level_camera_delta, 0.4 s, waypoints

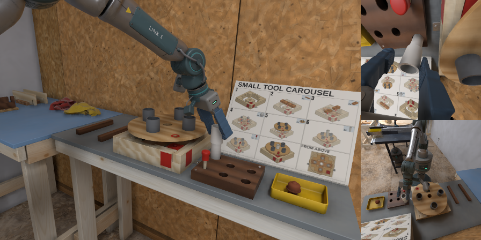R 118 240 711, 39 88 26, -56 1 83, 59. Camera 1182, 1 28 96, 100 -4 0

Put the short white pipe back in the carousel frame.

R506511502500500500500
